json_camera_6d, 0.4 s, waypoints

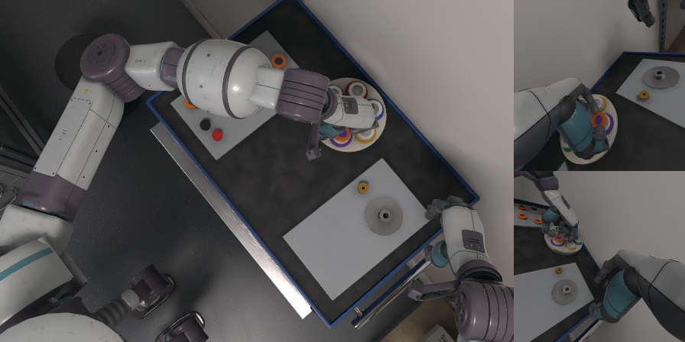R 347 122 878, 0 16 99, 27 -95 15, 46, tips 21 25 153, 34 92 155, 9 91 155. L 191 -88 1008, -3 22 98, -98 21 -7, 15, tips 25 -33 134, 27 -81 136, 8 -55 79. Base. Camera 1042, 0 -17 -99
{"right": {"position": [0.347, 0.122, 0.878], "rotation": [-0.963, -0.265, 0.046, 0.269, -0.951, 0.151], "gripper": 0.046, "thumb": [0.021, 0.025, 0.153], "index": [0.034, 0.092, 0.155], "middle": [0.009, 0.091, 0.155]}, "left": {"position": [0.191, -0.088, 1.008], "rotation": [0.218, 0.954, -0.204, -0.976, 0.207, -0.074], "gripper": 0.015, "thumb": [0.025, -0.033, 0.134], "index": [0.027, -0.081, 0.136], "middle": [0.008, -0.055, 0.079]}, "base": [0.000, 0.000, 0.000]}

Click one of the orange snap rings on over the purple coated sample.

{"right": {"position": [0.347, 0.122, 0.878], "rotation": [-0.963, -0.265, 0.046, 0.269, -0.951, 0.151], "gripper": 0.047, "thumb": [0.021, 0.024, 0.153], "index": [0.034, 0.092, 0.155], "middle": [0.009, 0.091, 0.155]}, "left": {"position": [0.192, -0.087, 1.011], "rotation": [0.217, 0.954, -0.204, -0.976, 0.207, -0.072], "gripper": 0.000, "thumb": [0.025, -0.038, 0.132], "index": [0.027, -0.075, 0.134], "middle": [0.008, -0.055, 0.079]}, "base": [0.000, 0.000, 0.000]}
